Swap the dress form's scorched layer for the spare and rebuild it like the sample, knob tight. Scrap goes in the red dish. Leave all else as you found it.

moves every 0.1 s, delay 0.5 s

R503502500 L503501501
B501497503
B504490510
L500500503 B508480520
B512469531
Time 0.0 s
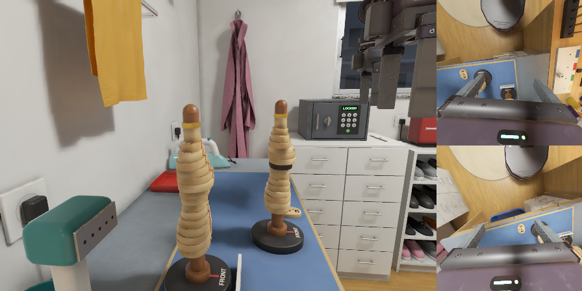C512 R596510407501600499468499405110e670427435 L557508325501600500467500406110e586424263

B516460540
B522451550
B526447554
B525445553
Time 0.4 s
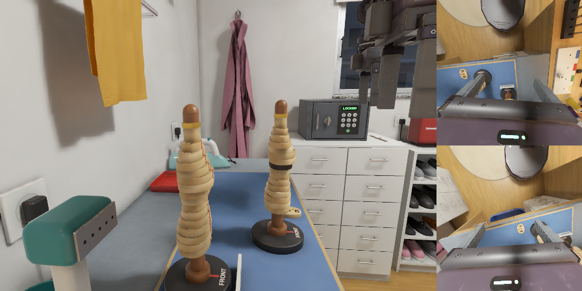C512 R594510408501600499470500405110e668427436 L556508325501600500469501405110e586424263

B526444555
B527444559
R508495491 B528444560
B527444559
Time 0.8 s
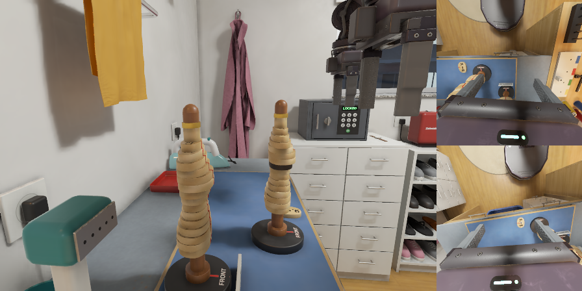C512 R581511417500600499482499402110e655427452 L554507330500600500481500402110e592424266

R505499500 B526446556
L503502504 B524449551
B522453546
B518459540
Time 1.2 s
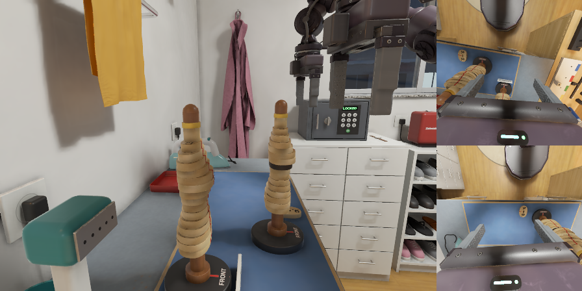C512 R560511427501600499500499400110e628425472 L548508336500600500498500400110e601424274

B514467533
R507497496 L507500497 B511475525
B507484516
B502494507
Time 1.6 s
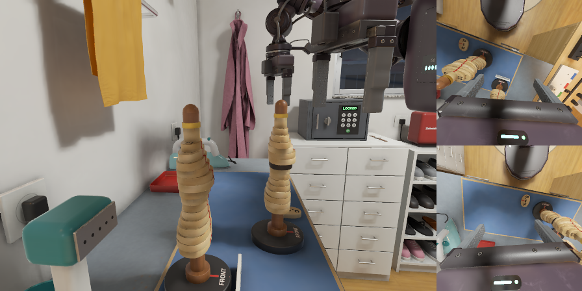C512 R540511431501600499517499401110e598426487 L544508339500600500515500401110e606424287

hold
hold
hold
hold
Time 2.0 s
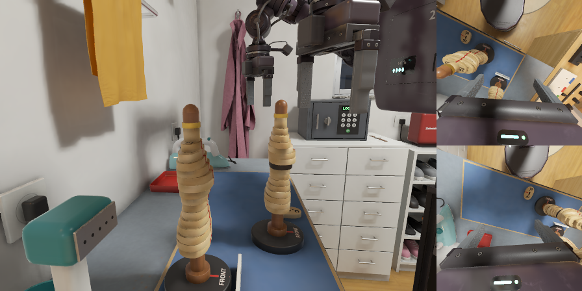C512 R528510431501600500526500403110e578425494 L541508341500600500525500403110e608424296

hold
R502502501495500502460 L501507503505506500486
R504502500489499505460 L500513505511513500500
R506501501482499508460 L499522508518522501500
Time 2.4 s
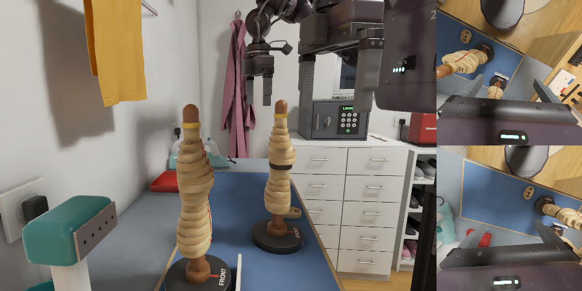C512 R528510431500600500526500404110e576425495 L541507340500600500525500403110e608424297

R506500502475499510500 L497529511524529502500
R507499502473499510500 L496530511526530505500e483533492
R507499501474499509460 L495528511526528507500e482531496
R507498499475499510460 L495526510525526509500
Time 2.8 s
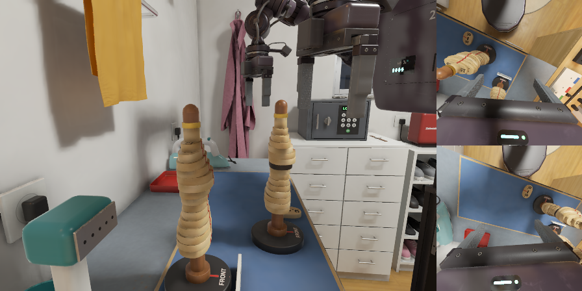C512 R528511431498600494527495404110e577427497 L540510341500600505519505402110e608425296

R507497496474498511473 L495525510525525512500
R508495494474497511500e528542501 L496524510526524514500
R510494490474497512500e529526498 L497523512529523518500
R511491484473496514500 L498521515533523523500
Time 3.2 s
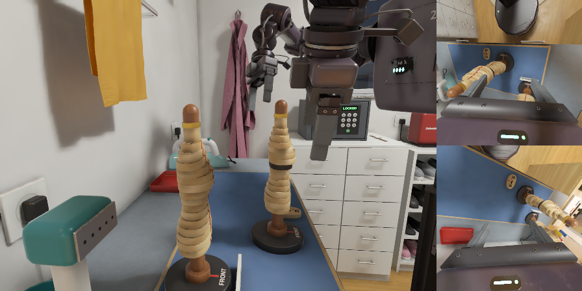C512 R529511430486590459533465412080e590452518 L537521346503592539476539411096e609437286

R510488477480496513500 L500516516535522527500
R509488469491496509500 L501511518535518530500
R508489467502496504500 L502506517532513528500
R507491471510496499500 L503502513527508524500
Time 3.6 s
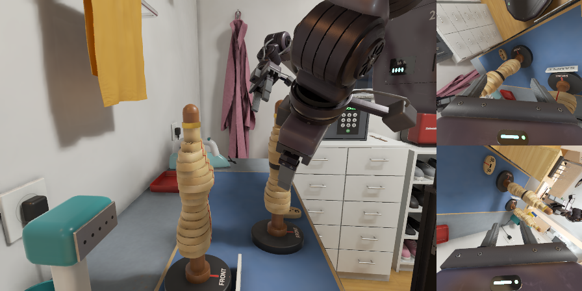C512 R530510429475564428543440432046e608490522 L534532351508571570438558447096e608450281

R507491476514497497500 L503498512523505521500
R506493482516499496500 L504498509517503515500
R505494484516499496500e443377493 L504498505511502510500
R505494484516498496500e449380477 L504498504507501507500
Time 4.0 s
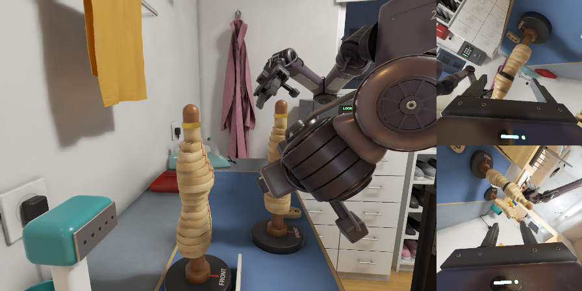C512 R532506418470543415556435448046e620503518 L533538359510532594407537498096e606469280

R505495479516497496500e449393460 L505498505506501505500
R503494476520497495500e444407441 L505498503504501503500
R502494473524497493500e440422425
R504495474521497493500e447447426
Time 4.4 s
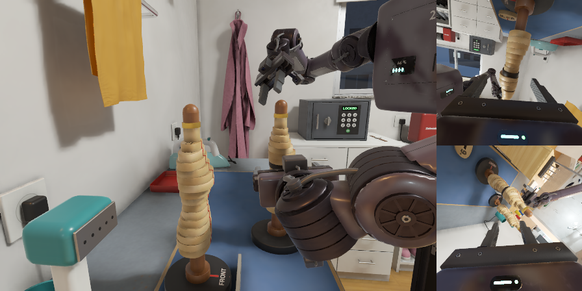C512 R532504408474563426555447435046e600481523 L532538363512506599401508512096e605484282

R505497481514497495500e461471441
R504498489510498496500e470485453
R504497493509499497500e473490457
R504497493508499497500e475492457
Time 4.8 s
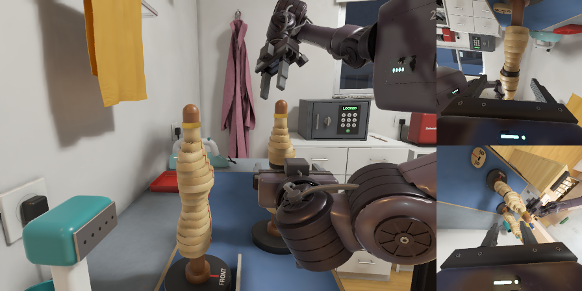C512 R532501399481582447555464424046e584441511 L533537364512500599401500512096e605489283

R502498490508498498500e469503457
R502498488509498498500e454529458
R504499491507499497500e447552463
R504501498503500497500e463543474
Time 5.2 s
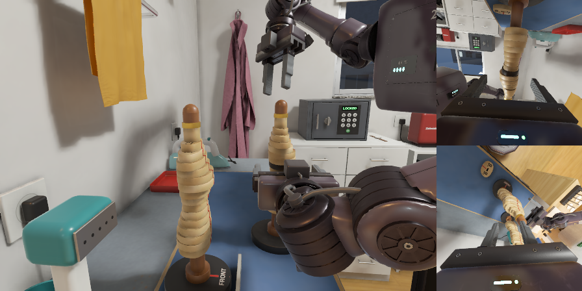C512 R533500391488593466555478420046e573425491 L532538363512500599401500512096e605489283

Re483519483
hold
R506499501
hold
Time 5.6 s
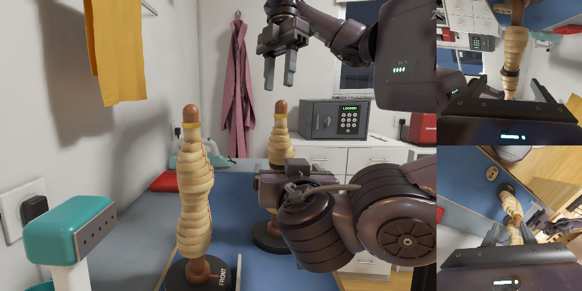C512 R533499386491597478557487419046e563428478 L533537363512500599401500512096e605489283

hold
hold
R501500502
R499499506500501500500
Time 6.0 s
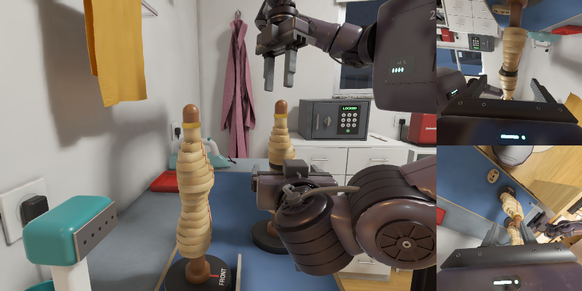C512 R533499387493598480556487418046e555438475 L532538363511501599401500511096e605488283

R496498512501502501500
R493497517501503502500e501496497
R490496522501504503500e504493500
R487495528501505503500e505493503
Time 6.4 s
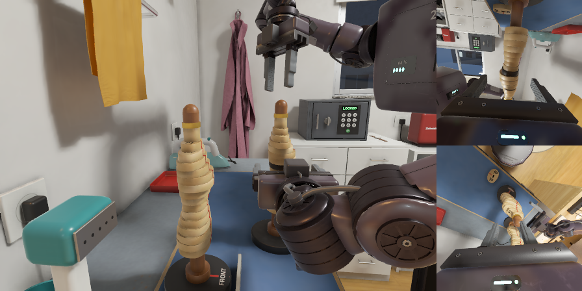C512 R533499387493598480557487418046e555438475 L532537363512500599401500512096e605489283

R486494533501506503500e506494505
R485493538501506504500e508494507
R486493542501507504500e510494508
R487493545500508503500e511495510
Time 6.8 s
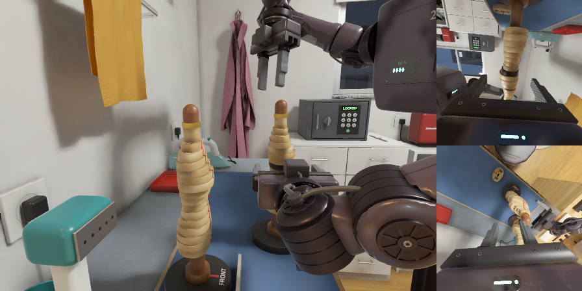C512 R529498392489598481554490416046e557437479 L532537363512500599401500512096e605489283

R489494548498508502500e512496511
R492496549497509502500e514498512
R496498549496509502500e514501511
R499500548495508501500e513503511
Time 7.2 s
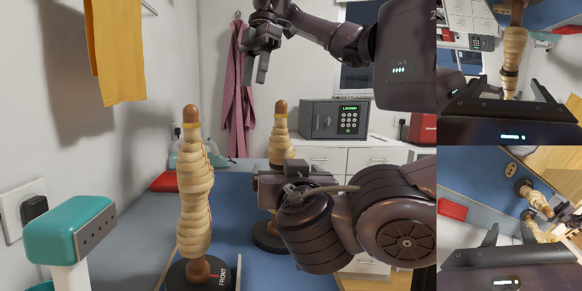C512 R520496408482597484546494412046e565433489 L532537363512500599401500512096e605489283

R503503544493507500500e512505511
R507506538492506500500e511508510
R510508532491506499500e509510508
R512509524490505499500e506511506 L505499503
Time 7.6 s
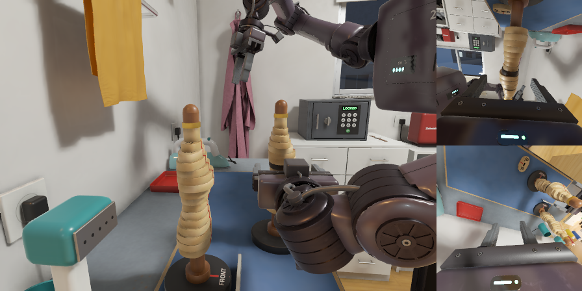C512 R514494428476596483535492407046e577434502 L532537363512500599401500512096e605489283

R514510515489503499500e504511505
R518513510490503498500e502509503
R520514503491502496500
R517511494491500497500
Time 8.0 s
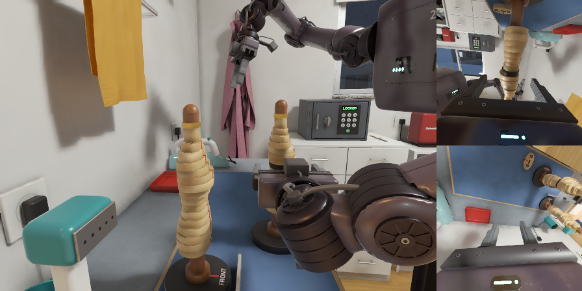C512 R514496446474593474526481405046e590444515 L532537364512500599401500512096e605489283

R521511488491498497500
R529514484491496495500
R534515481492494494500e498488500 Le485513518
R524497478493493502500e493485500
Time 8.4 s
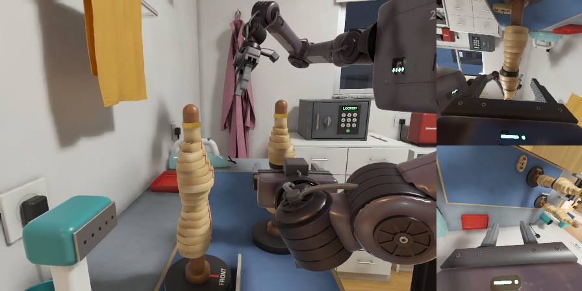C512 R517501450475588460523466409046e596464522 L532537364512500599401500512096e605489283

R509469473489494512500e489496497
R515480472490492508500e480505491
R516483473493491507500e481493494
R514481473493492507500e481489495
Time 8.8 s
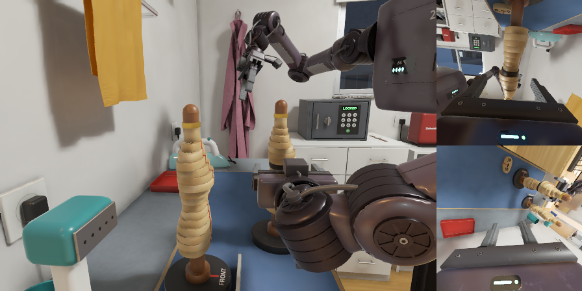C512 R521504441478581446529453417046e596478522 L532537364512500599401500512096e605489283

R514483474494493506500e478490493
R516466474493492508500e480478496
R506470480493494511500e482478496
R512508483497494503500e473509486
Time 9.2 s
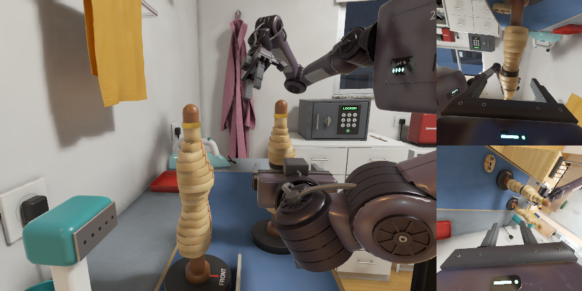C512 R525502427482573434540444427046e590489517 L532537364512500599401500512096e605489283

R516514484498494500500e461531478
R511499485497495502500e459530476
R508493489497496503500e464523478
R509495492498497502500e467519479
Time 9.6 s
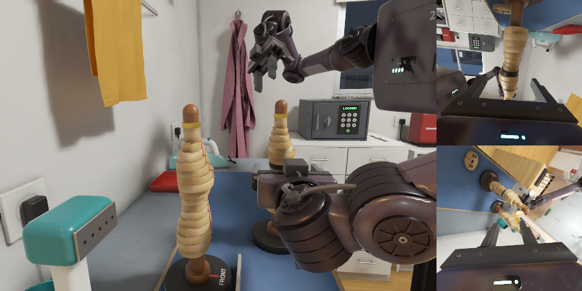C512 R530494412487567427553442438046e589479519 L532537364512500599401500512096e605489283

R507496495498498501500e471517481
R504497499
R502498502499501501500
hold
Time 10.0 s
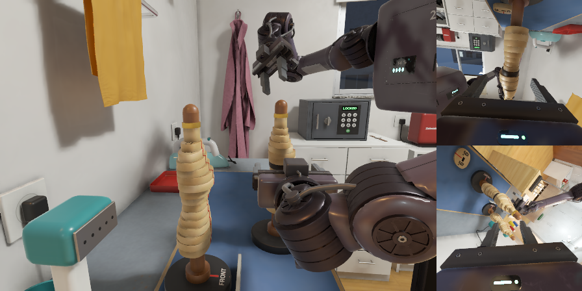C512 R535497404493566425560442444046e586478518 L532537364512500599401500512096e605489283

hold
hold
hold
hold
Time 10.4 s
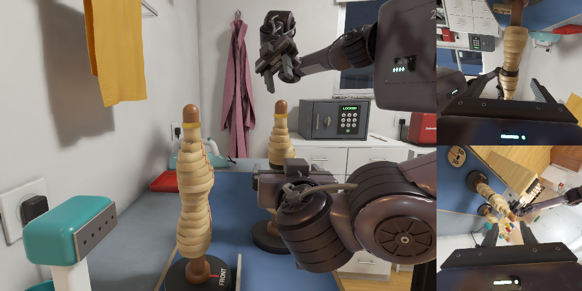C512 R537496401496565424562443447046e583479516 L532537364512500599401500512096e605489283

R503499503
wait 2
R500496499498501500500
R498493494498500499500 L505499502
R496491487498499498500e456518468
R495490480499498497500e452510464
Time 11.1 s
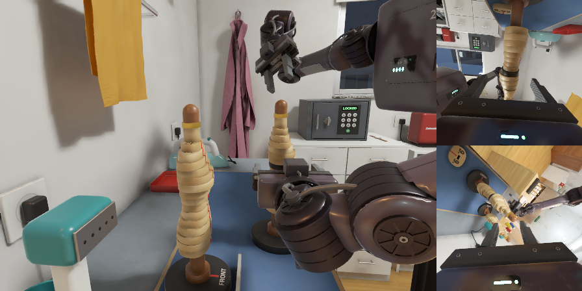C512 R537496401495565424562443447046e583479516 L532537364512500599401500512096e605489283

R497490476501496496500e449503458
R500491475503494495500e450495455
R503495476506493494500e452485453
R505497479509492493500e456480451
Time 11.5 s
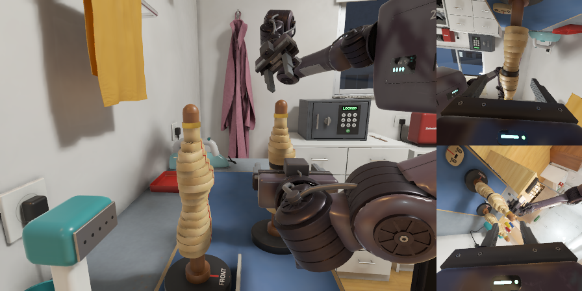C512 R537495400496565424562442447046e580481514 L532537364512500599401500512096e605489283

R506498481512491492500e461469449
R507500483514492492500e469456452
R506502486517494494500e477444452
R505503490520496496500e484438447
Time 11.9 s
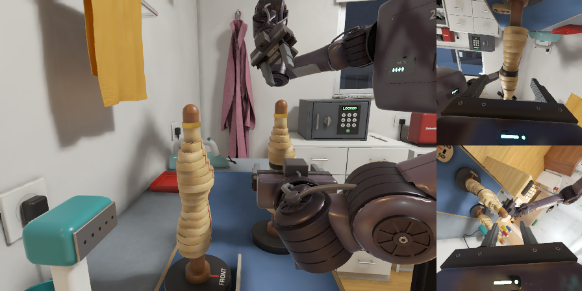C512 R535492390505566425561439450046e565481502 L532537363512500599401500512096e605489283

R503505492523499499500e492434441
R501508495526502504500e501435435
R498510497526504511500e508442432
R497512499524505515500e513453433
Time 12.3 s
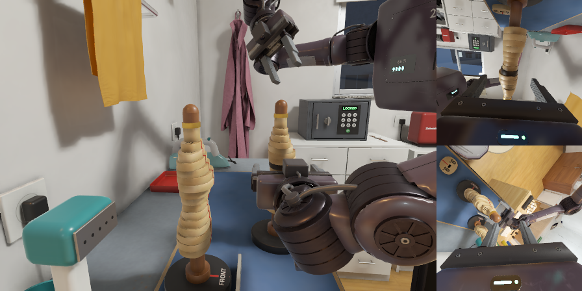C512 R536492381522578441561442447046e553467487 L532537363512500599401500512096e605489283

R498511501518504514500e513469443
R500509502512503510500e509483455
R502506503506502505500e502495468
hold
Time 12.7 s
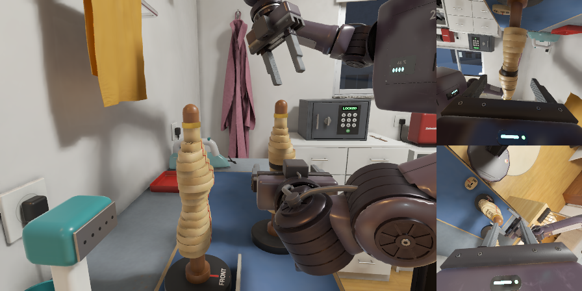C512 R536495377523593472562463430046e552440469 L532538363512500599401500512096e605489283

R503502502
hold
hold
hold
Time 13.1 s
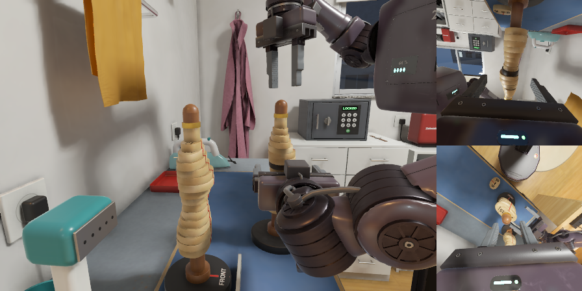C512 R534499377501600499561498421046e560423452 L532538362512500599401500512096e605489283

hold
hold
hold
R504504502 L507498510
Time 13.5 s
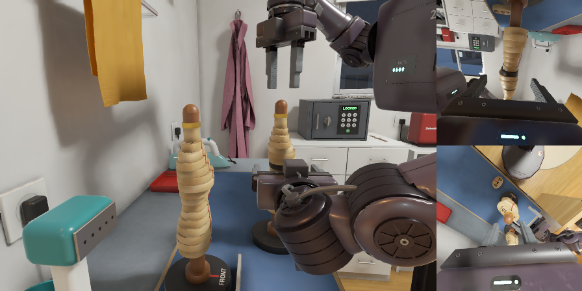C512 R533499377500600500561500421046e561422452 L532538363512500599401500512096e605489283

R504507502e496505481 L508498515501501501500
R503511502e496505481 L508498520501500501500
R503514502e495506481 L508499524500499500500
R503516502e495506481 L507499526
